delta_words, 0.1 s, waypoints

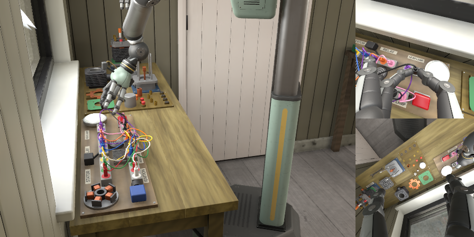R -188 232 1641, 0 100 0, -24 0 -97, 126, tips 0 -75 145, 23 74 147, 0 74 147, -23 74 147. L -285 549 1321, -58 75 -32, -45 3 89, 5, tips 0 13 144, 23 -88 141, 0 -9 145, -23 -78 145. Base. Camera 686, 0 43 90, 100 1 0

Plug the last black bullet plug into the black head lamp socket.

R right 0 tipaway 0 L left 7 down 44 tipnear 3 cw 6 tipleft 7 close 4t500477487i500499500m500535477r500499500 B501500500
